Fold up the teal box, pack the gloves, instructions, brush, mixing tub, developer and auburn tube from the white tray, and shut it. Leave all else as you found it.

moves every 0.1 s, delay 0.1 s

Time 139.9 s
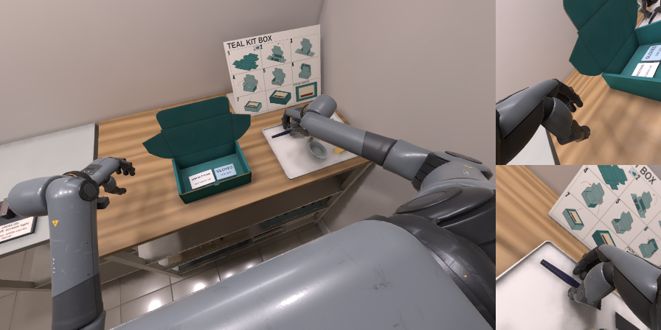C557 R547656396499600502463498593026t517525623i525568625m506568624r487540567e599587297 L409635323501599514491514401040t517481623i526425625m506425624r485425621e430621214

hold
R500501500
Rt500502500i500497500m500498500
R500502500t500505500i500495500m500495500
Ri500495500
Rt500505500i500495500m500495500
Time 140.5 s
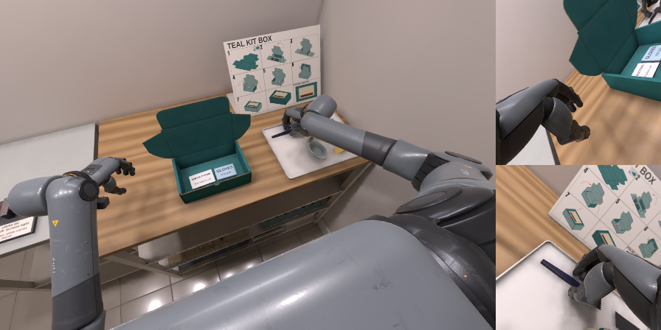C557 R547656397499600502463498593021t517527624i525565625m506565624r487540567e599587298 L409635323501599514491514401040t517481623i526425625m506425624r485425621e431621214

Rt500505500i500495500m500495500
Rt500505500i499495500m500495500
Rt500505500i499494500m500495500
Rt500506500i499494500m500495500
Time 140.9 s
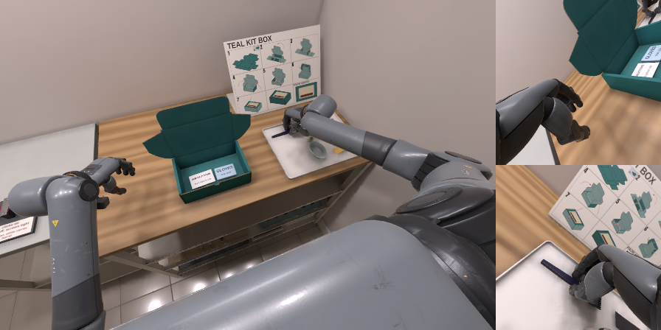C557 R547656397499600502463498593011t517531624i525559625m506559624r487540567e599587298 L409635323501599514491514401040t517481623i526425625m506425624r485425621e431621214

Rt500501500i500499500m500495500
Rt501505498i500498499m500499499r500500499
Rt501509497i500496498m500498498r500500497
hold
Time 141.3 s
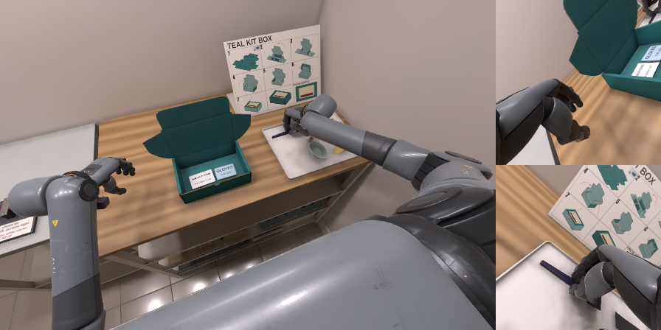C557 R547656397499600502463498593009t517531624i524557625m506556625r487540567e599587298 L409635323501599514491514401040t517481623i526425625m506425624r485425621e431621214

R501501500t501509498r500500497
R500498500r500500497
R500494500
R500488500i500495499m500497499r500500497
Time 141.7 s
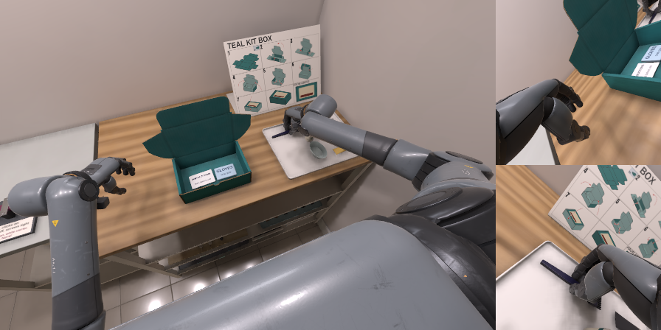C557 R547656396499600502463498593008t517532624i524557625m506557624r487540562e599586297 L409635323501599514491514401040t517481623i526425625m506425624r485425621e431621214

R501483500
R500479500
R500478500r500501498
R500486500
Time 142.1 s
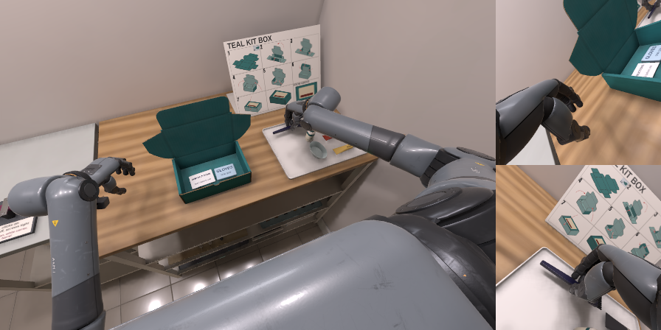C557 R547648396499600502463498593008t517533624i524557625m506557625r487540560e601583297 L409635323501599514491514401040t517481623i526425625m506425624r485425621e430621214

hold
Rr500501499
hold
R499499500
R499491499501500501500
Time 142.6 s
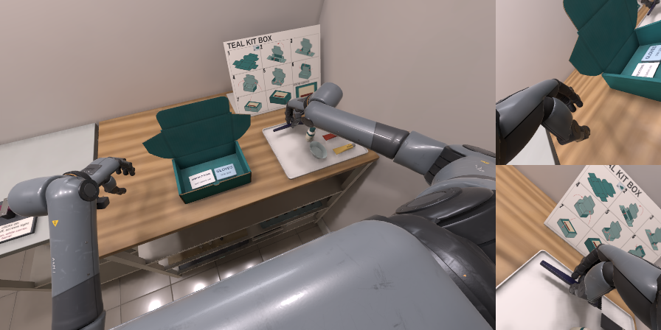C557 R547646396499600502463498593008t517533624i524557625m506557625r487542558e602582297 L409635323501599514491514401040t517481623i526425625m506425624r485425621e430621214

R498482498503500501500
R496480495504500501500
R494481491504501501500
R488485482504501502500
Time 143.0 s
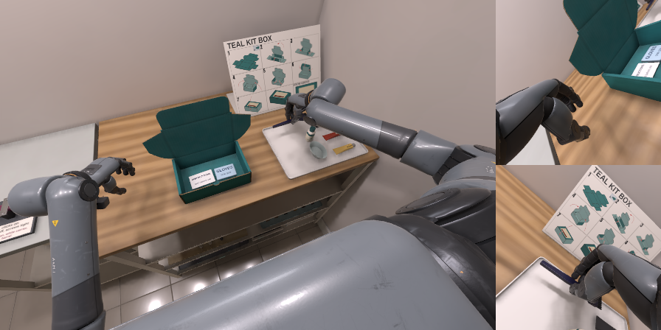C557 R545639395498600507463493593008t517533624i524557625m506557625r487542558e605580296 L409635323501599514491514401040t517481623i526425625m506425624r485425621e430621214

R483490473505500503500
R478495465506500503500
R473498458507501503500
R471499456507501503500
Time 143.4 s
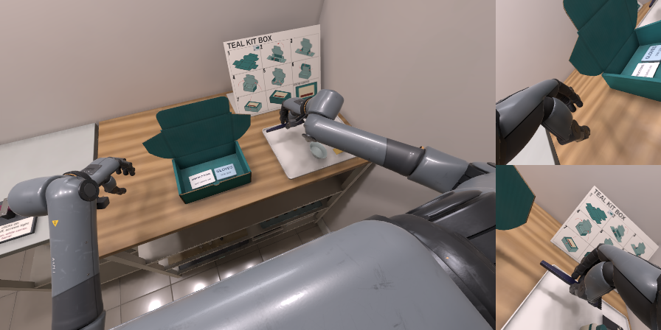C557 R537635383494599515465484592008t517533624i524557625m506557625r487542558e608582288 L409635323501599514491514401040t517481623i526425625m506425624r485425621e430621214

R472499456507500503500
R471499457507500503500e495523470
R469499459507501503500e490524473
R463499464506500502500
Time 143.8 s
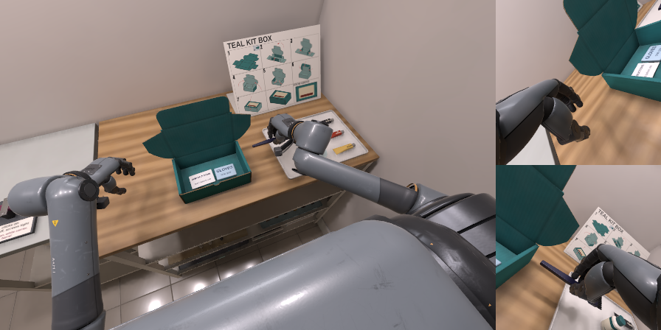C557 R524634364490596526467472590008t517533624i524557625m506557625r487542558e607593274 L409635323501599514491514401040t517481623i526425625m506425624r485425621e430621214

R458500471504500501500
R453500479503500501500
R450501486
R449501490e463522516
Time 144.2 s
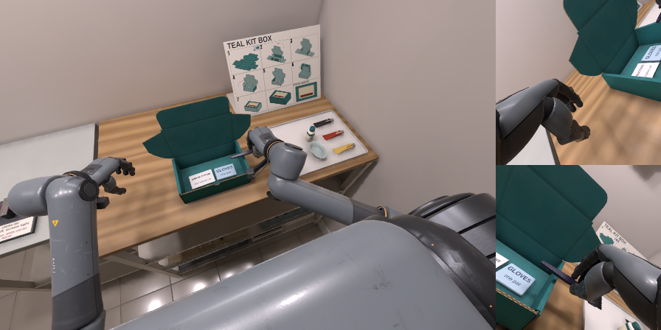C557 R505634353489594532468466588008t517533624i524557625m506557625r487542558e597605269 L409635323501599514491514401040t517481623i526425625m506425624r485425621e430621214

R450501493e461518519
R450501494e459517517
R452501493500499500500e460514514
R458503494e465510511
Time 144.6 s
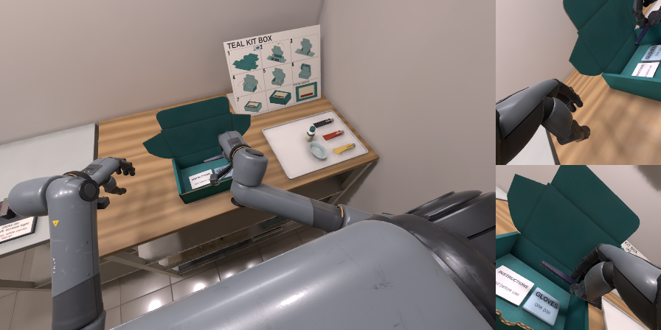C557 R483635350489594532468466588008t517533624i524557625m506557625r487542558e579614276 L409635323501599514491514401040t517481623i526425625m506425624r485425621e430621214

R467507496e472506507
R479515497e483504502
R489522498
R496526499
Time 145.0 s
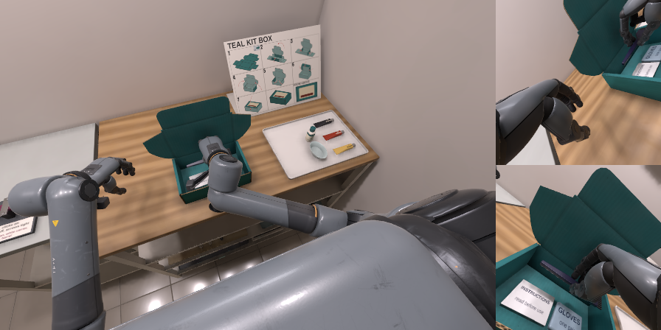C557 R470640349489594532467466588008t517533624i524557625m506557625r487542558e567617279 L409635323501599514491514401040t517481623i526425625m506425624r485425621e431621214

R499528499
R501525500
R501518500t500506499i500496499
R500510500t500502500i500499500m500499500
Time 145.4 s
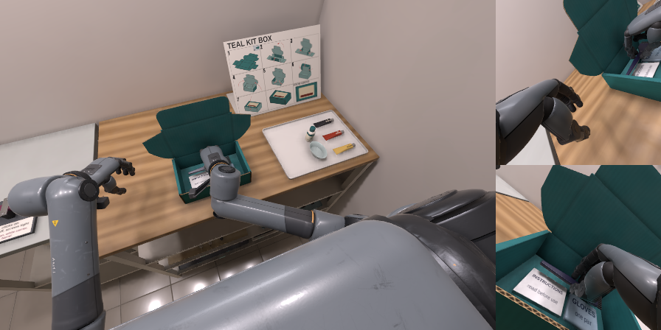C557 R470651349489594532468466588008t517533624i524557625m506557625r487542558e566618277 L409635323501599514491514401040t517481623i526425625m506425624r485425621e431621214

Rt500499500i500501500m500501500
Ri500502500m500502500
Rt500498500i500502500m500502500
R501500500t500498500i500503500m500503500
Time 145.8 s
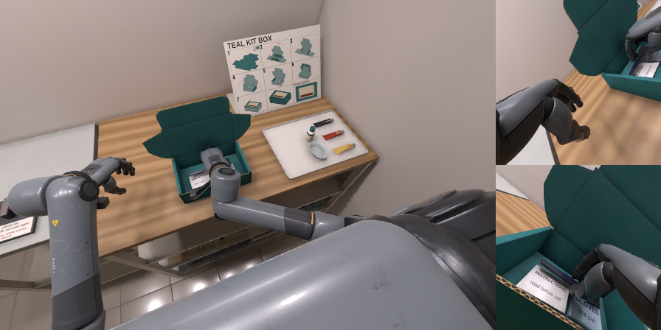C557 R470653349488594532467466588011t516531624i525559626m506558625r487542558e566618277 L409635323501599514491514401040t517481623i526425625m506425624r485425621e431621214

Rt500494500i501509500m500508500r500499504
Rt500496499i501507499r500499505
Rr500499506
Rr500500505
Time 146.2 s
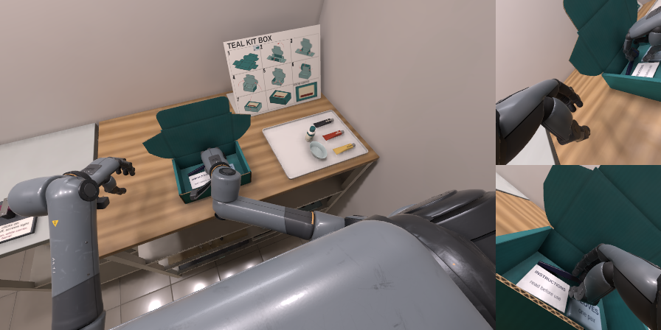C557 R470653349488594532468466588023t516527624i525566625m506566625r487541562e566618277 L409635323501599514491514401040t517481623i526425625m506425624r485425621e431621214

hold
Rt500501500r500500502
hold
hold
R499490500
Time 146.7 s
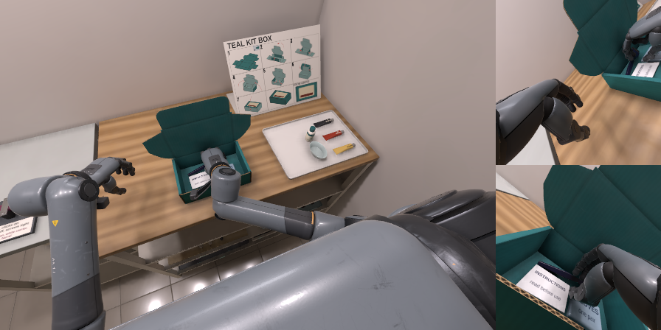C557 R470653349488594532467466588023t516527623i525567625m506567625r487540566e566618277 L409635323501599514491514401040t517481623i526425625m506425624r485425621e431621214

R498480499e500498505
R499472499e500498506
R502469500500502500500t500498500i500501500m500501500e499499505
R509473501499504500500
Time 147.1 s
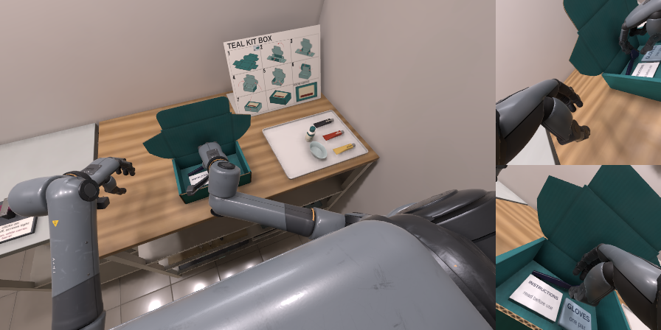C557 R470643348488594532468466588023t516527623i525567625m506567625r487540566e566618278 L409635323501599514491514401040t517481623i526425625m506425624r485425621e431621214

R517480502498507501500t500497500i500503500m500503500
R527488504497510501500t500497500
R535494505496513501500m500503500
R541497506496516501500t500496500i500504500m500504500
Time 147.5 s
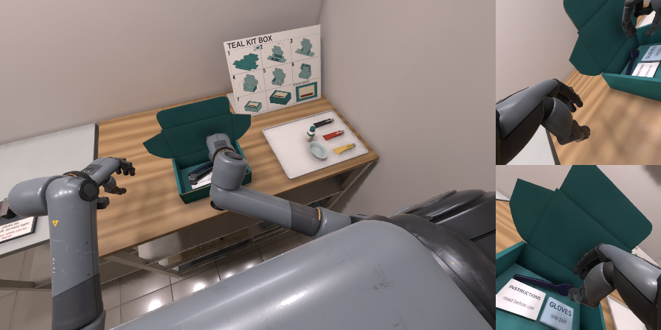C557 R479636349491595530480469593029t516524623i526570625m506570625r487540566e568618277 L409635323501599514491514401040t517481623i526425625m506425624r485425621e431621214

R544498507496517501500t501498500i500503500m500502500e512500487
R546498507495517501500t501495500i500505500m500505500e512499488
R546498507495517501500t500498500i500502500m500502500e510499487
R547499508495518501500t500494500i500505500m500506500e508499488
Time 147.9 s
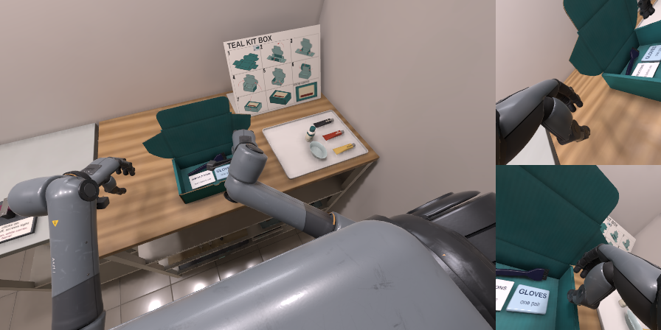C557 R499635352495597525504475597037t517520623i526574625m506574625r487540566e573618270 L409635323501599514491514401040t517481623i526425625m506425624r485425621e431621214

R546499509495517501500t500498500i500502500m500502500
R545500510495517501500t500493500i501506500m500506500
R545500511496517501500t500498500i500502500m500501500
R545501512495517500500t500493500i501506500m500506499
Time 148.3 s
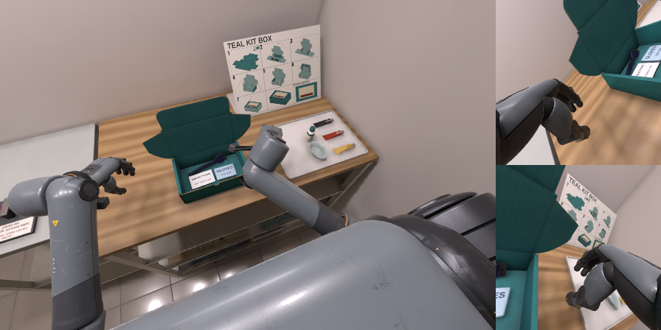C557 R519634355499598519530483594047t517515623i526579625m506579625r487540566e576618265 L409635323501599514491514401040t517481623i526425625m506425624r485425621e430621214

R545501513495517500500t500498500i500502500m500502499e501500502
R544502514495517501500t500493500i501506500m500507500e501499504
R545502515496518501500t500498500i500502500m500502500e499499505
R545501515496518501500t500493500i501506500m500506500e498500508
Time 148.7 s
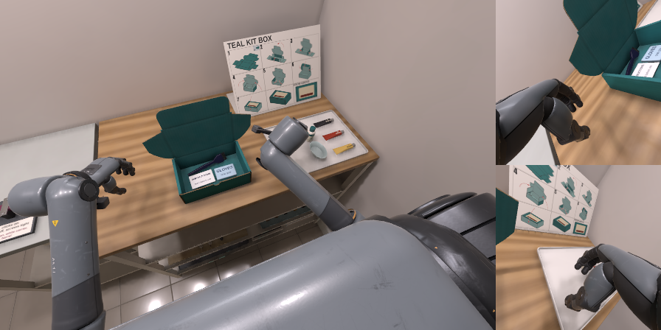C557 R539635360501599511554490584057t517510623i527584625m506584624r487540566e576618265 L409635323501599514491514401040t517481623i526425625m506425624r485425621e431621214

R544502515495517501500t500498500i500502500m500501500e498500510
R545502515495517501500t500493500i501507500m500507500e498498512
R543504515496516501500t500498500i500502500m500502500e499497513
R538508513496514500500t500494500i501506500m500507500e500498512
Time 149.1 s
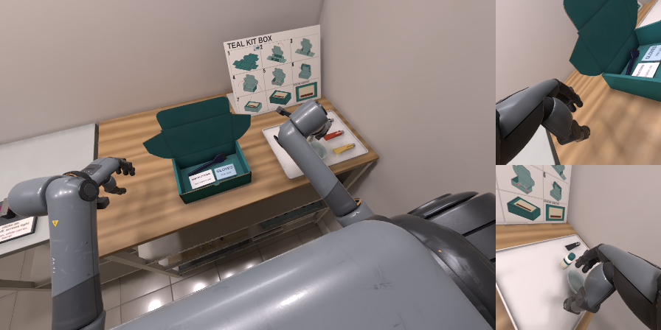C557 R559636366500600504574497567068t517505623i527589625m506589625r487540566e576618269 L409635323501599514491514401040t517481623i526425625m506425624r485425621e431621214

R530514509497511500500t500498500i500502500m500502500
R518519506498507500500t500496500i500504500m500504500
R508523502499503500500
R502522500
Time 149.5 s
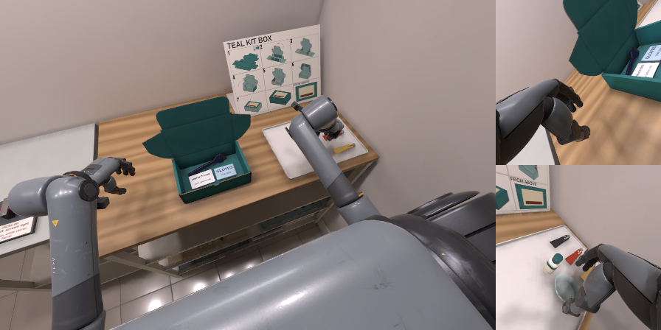C557 R570643370499600499583501556076t516501623i528593625m506593625r487540566e575617272 L409635323501599514491514401040t517481623i526425625m506425624r485425621e430621214

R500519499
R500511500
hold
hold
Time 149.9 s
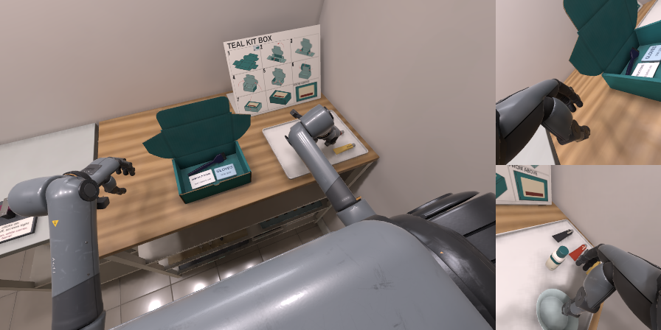C557 R570649370500600500583500556078t516499623i528594625m506594624r487540566e575617270 L409635323501599514491514401040t517481623i526425625m506425624r485425621e430621214

hold
hold
R493497496
R486495492500499500500
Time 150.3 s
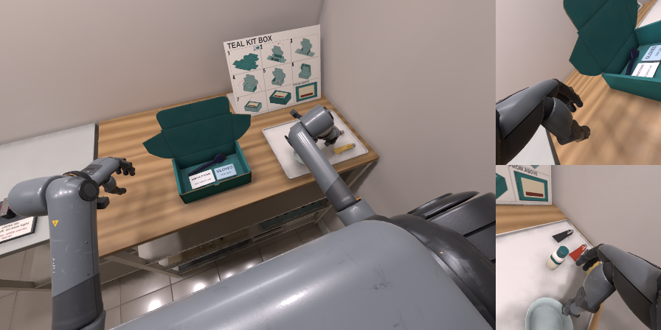C557 R570649370500600500583500556078t516499623i528594625m506594624r487540566e575617270 L409635323501599514491514401040t517481623i526425625m506425624r485425621e431621214

R480497488500498500500
R478499487500497500500e498502492
R481502489500497500500e500501493
R487504492500498500500
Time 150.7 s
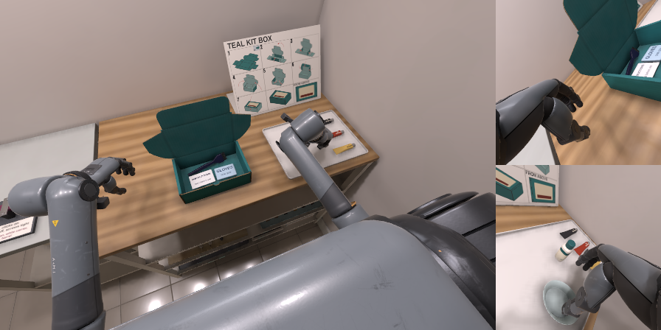C557 R561648365500600500581500559078t516499623i528594625m506594624r487540566e573619268 L409635323501599514491514401040t517481623i526425625m506425624r485425621e431621214

R493503496
hold
R499500500
hold
R499499499
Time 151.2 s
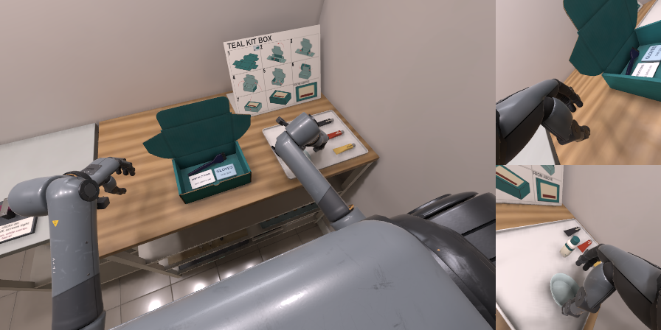C557 R559649363500600500580500560078t516499623i528594625m506594624r487540566e573619266 L409635323501599514491514401040t517481623i526425625m506425624r485425621e431621214

R496497498500502500500
R493495497500504500500
R491499496500504500500
R491503496500504500500
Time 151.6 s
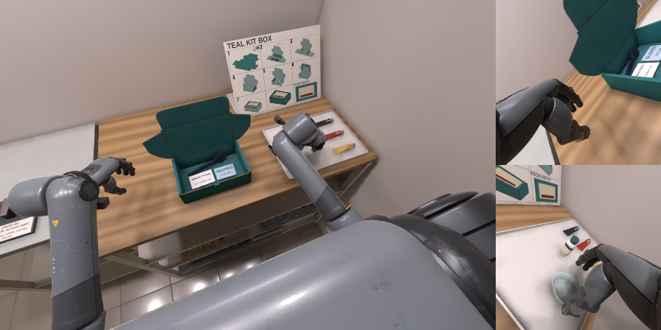C557 R556648362500600500582500557078t516499623i528594625m506594624r487540566e571619267 L409635323501599514491514401040t517481623i526425625m506425624r485425621e430621214

R495503497
R498502499
R500501500
hold
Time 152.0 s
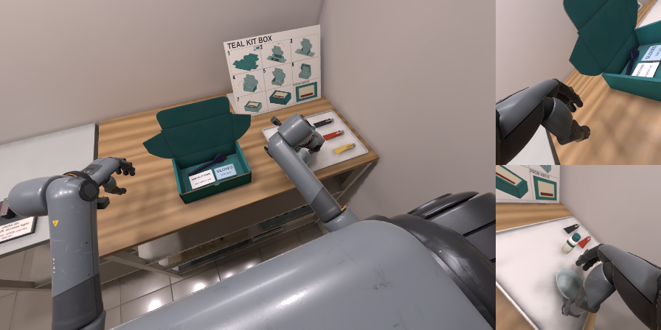C557 R554649361500600500584500554078t516499623i528594625m506594624r487540566e569620267 L409635323501599514491514401040t517481623i526425625m506425624r485425621e431621214

R500501500
R500507500
R501514499500499500500
R501517499
R500515500500499500500
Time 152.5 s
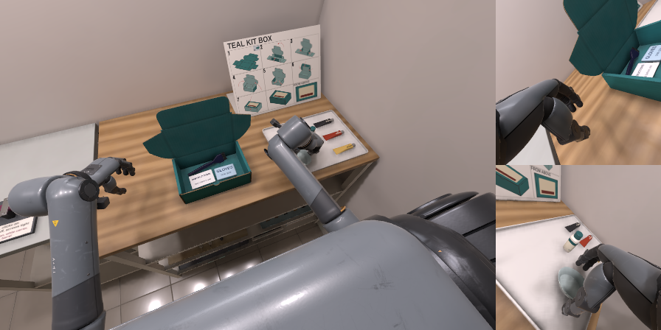C557 R555652361500600500584500555078t516499623i528594625m506594624r487540566e569620266 L409635323501599514491514401040t517481623i526425625m506425624r485425621e431621214

R500508500
R500502500
hold
Rt500503500i500498500m500497500
Rt500506500i500496500m500495500
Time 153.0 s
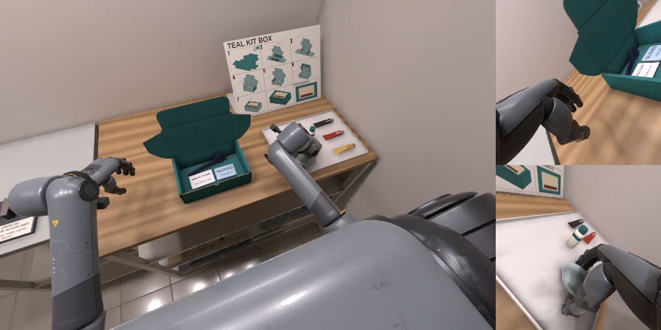C557 R555657361500600500583500556078t516499623i528594625m506594624r487540566e569620265 L409635323501599514491514401040t517481623i526425625m506425624r485425621e431621214

Rm500495500
Rt500506500i500496500m500495500
Rt500505500i500496500m500495500
Rt500505500i500496500m500495500
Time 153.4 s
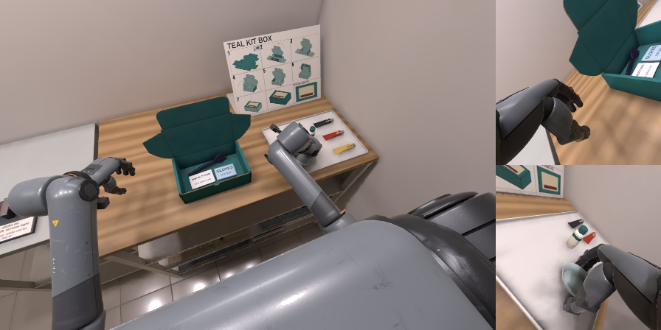C557 R555656361500600500583500556067t517505623i527590625m506589624r487540566e569620265 L409635323501599514491514401040t517481623i526425625m506425624r485425621e431621214

Rt500505500i500496500m500495500
Rt500505500i500496500m500495500
Rt500504500i500496500m500495500
Rt500504500i500496500m500495500
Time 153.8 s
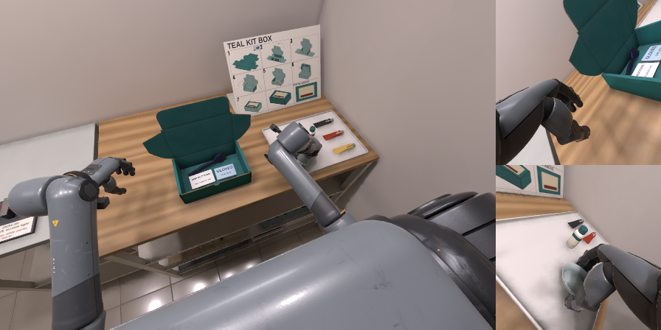C557 R555656361500600500583500556056t517511623i527585625m506582625r487540566e569620265 L409635323501599514491514401040t517481623i526425625m506425624r485425621e431621214

Rt500504500i500495500m500495500
Rt500504500i500495500m500495500
Rt500499500i500495500m500501500
Rt500501500i500499500m500499500
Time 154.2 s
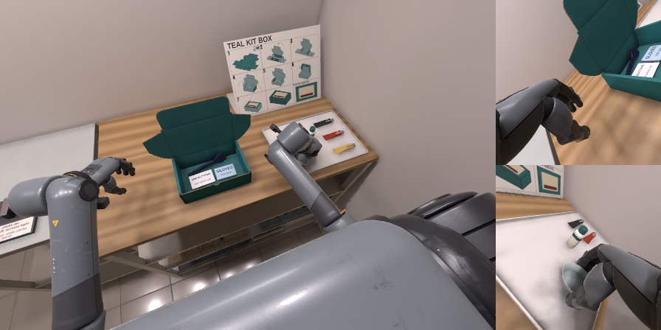C557 R555656361500600500583500556048t517514624i527580625m506578625r487540566e569620265 L409635323501599514491514401040t517481623i526425625m506425624r485425621e431621214

Rt501506499i500499499m500498499r500500498
Ri500499499m500496499r500500497
Ri500498500
R500496500t500504500i500497500r500500497
